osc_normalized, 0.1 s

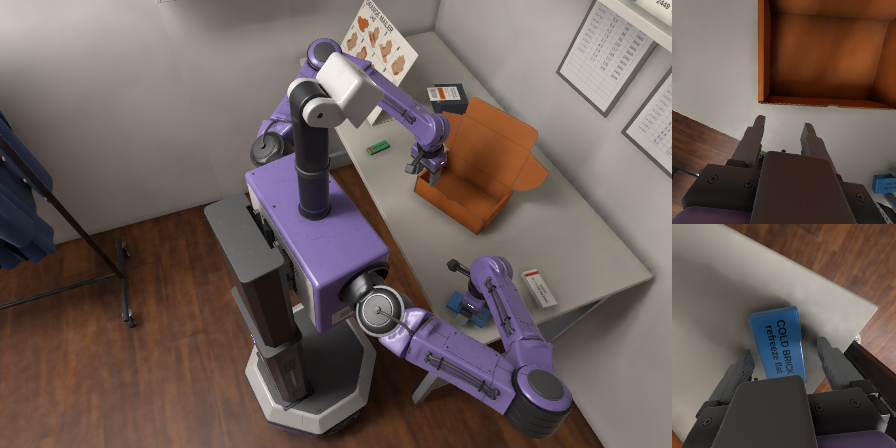R 370 -265 16, 0 0 -100, -92 -40 0, 87. L 488 104 137, 17 2 -98, 13 -99 0, 50. Base. Camera -188 -466 1086, 30 48 -82, 86 -52 1

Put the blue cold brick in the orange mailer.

[0.000, 0.000, 0.000, 0.000, 0.000, 0.000, -0.01, 0.000, 0.000, 0.000, 0.000, 0.000, 0.000, -0.07, 0.000, 0.000, 0.000]
